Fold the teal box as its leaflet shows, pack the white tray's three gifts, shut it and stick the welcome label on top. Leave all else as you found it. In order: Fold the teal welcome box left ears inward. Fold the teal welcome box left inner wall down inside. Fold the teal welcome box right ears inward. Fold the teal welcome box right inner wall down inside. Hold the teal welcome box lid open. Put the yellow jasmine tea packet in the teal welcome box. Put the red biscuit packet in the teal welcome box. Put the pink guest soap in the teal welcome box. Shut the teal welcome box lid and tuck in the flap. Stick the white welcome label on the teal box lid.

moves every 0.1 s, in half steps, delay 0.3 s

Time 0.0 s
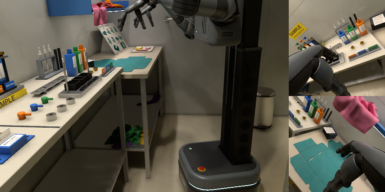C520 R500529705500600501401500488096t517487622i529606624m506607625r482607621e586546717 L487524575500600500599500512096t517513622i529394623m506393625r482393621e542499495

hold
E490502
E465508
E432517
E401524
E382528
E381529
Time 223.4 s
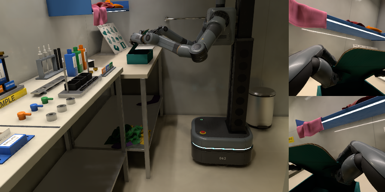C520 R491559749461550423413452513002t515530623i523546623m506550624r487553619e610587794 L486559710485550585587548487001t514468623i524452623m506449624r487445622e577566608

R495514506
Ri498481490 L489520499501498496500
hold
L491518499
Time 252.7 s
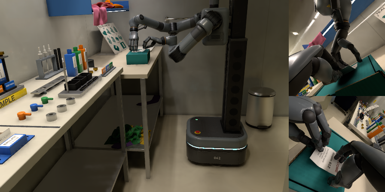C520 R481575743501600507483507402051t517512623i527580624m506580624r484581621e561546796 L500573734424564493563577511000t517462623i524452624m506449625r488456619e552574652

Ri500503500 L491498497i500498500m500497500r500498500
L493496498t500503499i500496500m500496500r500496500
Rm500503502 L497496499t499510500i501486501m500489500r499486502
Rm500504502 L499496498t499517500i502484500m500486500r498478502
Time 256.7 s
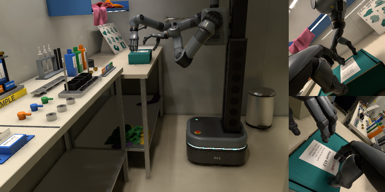C520 R481575743500600507483507402052t517512623i527581625m506581625r484581621e561546796 L509570730447585503584553493072t517498624i528409625m506409625r483409621e562582646

L484528488498508488500
L484530488500502494500
L487528492
Rm500509501 L490524495500500500500
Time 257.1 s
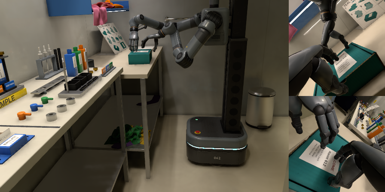C520 R481575743500600507483507402052t517512623i527581625m506581625r484581621e561546796 L508575728468594507592533479072t517498624i528409625m506409625r483409621e562582643

L493520498
L496514499
hold
Rm500508502
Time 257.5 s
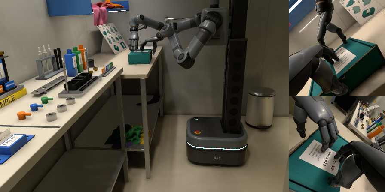C520 R481575743500600507483507402052t517512623i527581625m506581625r484581621e561546796 L506580726470595507592531477072t517498624i528409625m506409625r483409621e564583641

hold
hold
L497510509
L498508521m500500501
Rm500508503 L502508535e486496528
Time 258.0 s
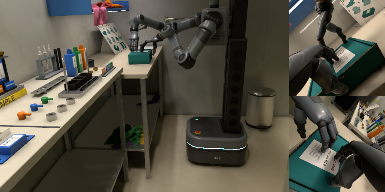C520 R481575743500600507483507402052t517512623i527581625m506582624r484581621e561546796 L506581726469595508592532477073t517498624i528409625m506409624r483409621e565584640

L506506540e486496529
L514506525
L521506506m500503500
Rm500508502 L517504480
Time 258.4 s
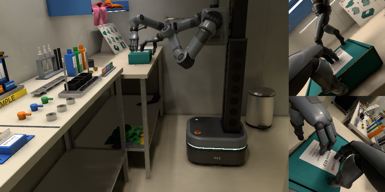C520 R481575743500600507483507402052t517512623i527581625m506581624r484581621e561546796 L506581730469595507592532478074t517498624i528409625m506407625r483409621e563583643

L511504463m500505500
L513504469
L517506486
R501514502 L516506512m500504500
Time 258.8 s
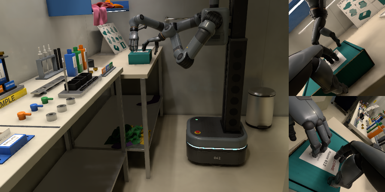C520 R481575743500600507483507402052t517512623i527581625m506581625r484581621e561546796 L510581732469595507592532477074t517498624i528409625m506406625r483409621e564584644

R504512505503502497500 L512506532
R509510510 L508506537
R515508516503502497500 L503508530
R515506521 L501508516
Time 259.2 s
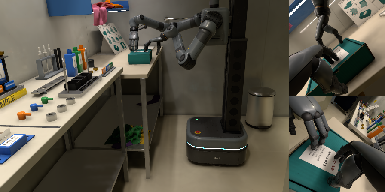C520 R481575743500600507483507402052t517512623i527581625m506581625r484581621e561546797 L513581729469595508592532477073t517498624i528409625m506408625r483409621e566585642

R508506520m500501501
R503508501501500497500m500497500
R500508481m500494500
R503506461m500494499 L499508503
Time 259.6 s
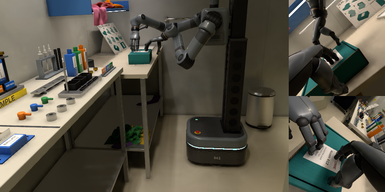C520 R483574746500600508482508402056t517512623i527581625m506589626r484581621e563547800 L514581734469595507592532478072t517498624i528409625m506409624r483409621e565585647

R509506453m500496500
R520504462501500497500m500499500e499502498
R530502482 Lm500502501
R531502511m500501500
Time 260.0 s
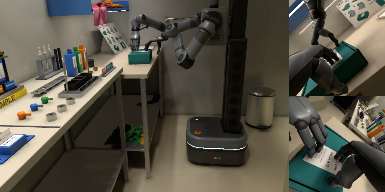C520 R484575742501600508481508402053t517512623i527581625m506582625r484581621e563548798 L514581734469595507592532478072t517498624i528409625m506409624r483409621e565585647

R523502533
R513502548
R506502553 Lm500501501
R502502546
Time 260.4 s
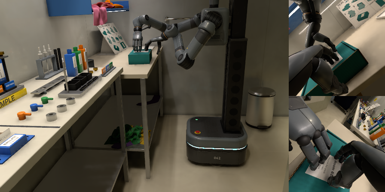C520 R489575738501600508481508402052t517512623i527581625m506581625r484581621e565549801 L514581734469595508592532478072t517498624i528409625m506409624r483409621e565585647

R499502532
R498502515
hold
R499502503
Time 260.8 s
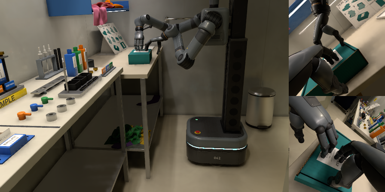C520 R492575748502600508481508402052t517512623i527581625m506581625r484581621e569550806 L514581734469595508592532478072t517498624i528409625m506409625r483409621e565585647

hold
R498502501
R496502499 Lm500500501
R494504495
R493504485
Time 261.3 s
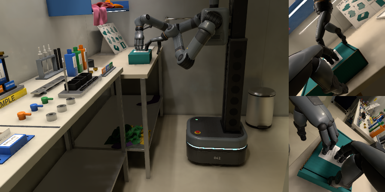C520 R492575750502600508481508402052t517512623i527581625m506581625r484581621e569550807 L514581734469595508592532478072t517498624i528409625m506409625r483409621e565585647

R494506473m500501500
R494504460 Lm500501500
R494504454
R488504455m500503500
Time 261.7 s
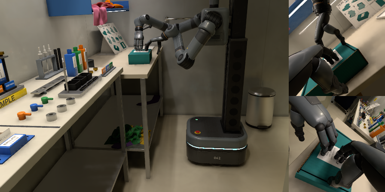C520 R491575748502600508481508402051t517512623i527581625m506580624r484581621e569550806 L514581734469595508592532478073t517498624i528409625m506409625r483409621e565585647

R482504464
R474504483m500504501 Lm500501500
R468504504
R474506525
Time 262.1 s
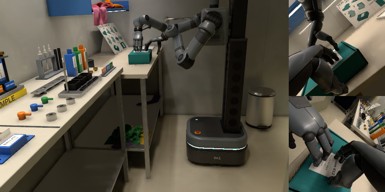C520 R489575739502600508481508402051t517512623i527581625m506579624r484581621e565549801 L514581734469595508592532478073t517498624i528409625m506408624r483409621e565585647

R483506539 Lm500501501
R491508551
R497508551502500499500m500499501
R499508544m500498501
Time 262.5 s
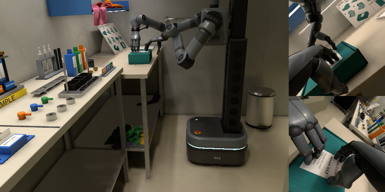C520 R484575740501600508482508402053t517512623i527581625m506583624r484581621e562548797 L514581734469595508592532478073t517498624i528409625m506408624r483409621e565585647

R499508532m500497501
Rm500496501
R499510511m500495501 Lm500502501
Rm500495500
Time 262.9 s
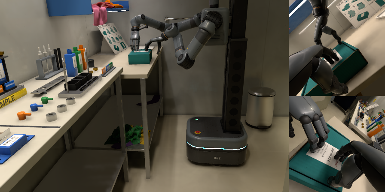C520 R483575748501600508482508402054t517512623i527581625m506585625r484581621e564547800 L515581734469595508592532478073t517498624i528409625m506408624r483409621e565585647

Rm500494500
R500508506t500497500i500503500m500498500r500503500 Lt500503500i500497500m500499501r500497500
R500498506t500491500i501509500m500506500r499509500 L498498501t500509500i501492500m500492500r499492500
R500486506t500486500i501514500m500514500r499514500 L499484498t500510500i501493501m500488501r499490500e489492504
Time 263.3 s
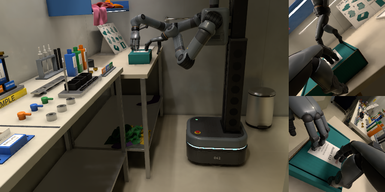C520 R483575750501600508482508402053t517512623i527581625m506583625r484581621e564547801 L515581734469595508592532478073t517498624i528409625m506408625r483409621e565585647

R504462511500504500500t500483500i501514500m500520499r499517500 L499460490i501493500m500490500
R513440521499508503500t500487500i501511500 L500442475500502500500m500496500
R525440540495520506500i501507500m500507500e530486549 L491442450500504500500m500500499
R531452557492532507500 L475452426499506498500m500501499
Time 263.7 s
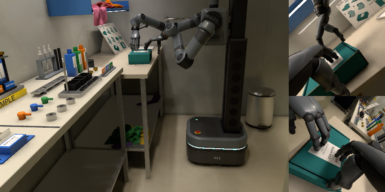C520 R483573751502600508481508402073t517502624i528592625m506591625r483592621e564546801 L514578734470595507592531477091t517507624i528400625m506399626r483400621e564584647

R535466573490542507500 L463464409499506498500
R538472580488550510500 L456472399499506498500
R540474582487552510500 L452472393500508500500
R540474580487550510500 L453472391500508500500
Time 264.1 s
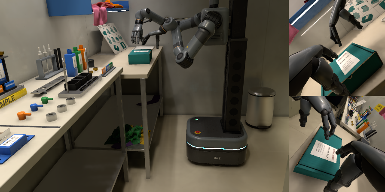C520 R489561760498600504464503407094t517492623i529602625m506602625r483601621e571544811 L511567722471595508592530474093t517508623i529398625m506398625r482398621e563582643

R535476573488548510500 L454472393500508500500
R530480564490542507500 L452474393499508498500
R522486543493528504500 L453474395499506498500
R512494524497516503500 L456474399500506500500
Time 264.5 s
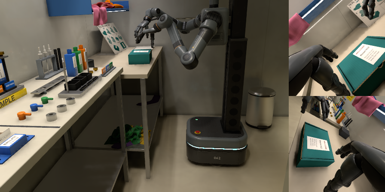C520 R497555777489599496432489428093t517492623i529601625m506602625r483601621e591547826 L501561699472596510590529468093t517508623i529398625m506398624r482398621e568581628

R503498510 L464480419500506500500
L476486445
L487494473
hold
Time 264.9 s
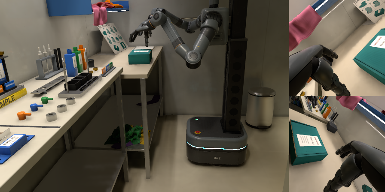C520 R501553785483598494420483443093t517492623i529601625m506602625r483601621e604548831 L491556677474596511588529463093t517508623i529398625m506398624r482398621e572578618

L500500500
hold
hold
hold
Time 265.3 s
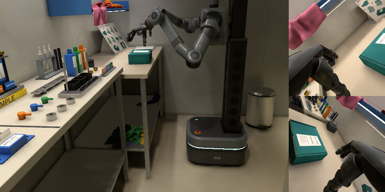C520 R501553786483598494420483442093t517492623i529601625m506602625r483601621e604548831 L489554672474596511588528462093t517508623i529398625m506398624r482398621e573577616

L503500501
hold
L503500501
hold
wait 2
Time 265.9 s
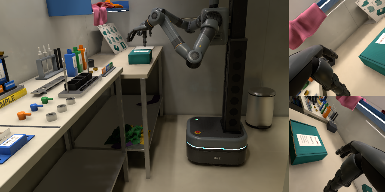C520 R501553786484598494420483442093t517492623i529601625m506602625r483601621e604548831 L489554672474596511588528462093t517508623i529398625m506398624r482398621e573577616

hold
hold
hold
hold
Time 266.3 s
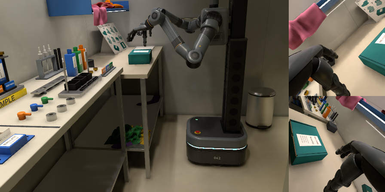C520 R501553786484598494420483442093t517492623i529601625m506602625r483601621e604548831 L489554672474596511588528462093t517508623i529398625m506398624r482398621e573577616

hold
hold
hold
hold
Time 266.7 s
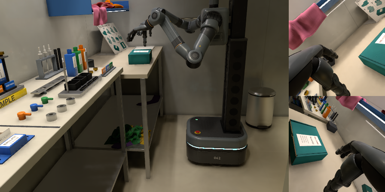C520 R501553786484598494420483442093t517492623i529601625m506602625r483601621e604548831 L489554672474596511588528462093t517508623i529398625m506398624r482398621e573577616

done
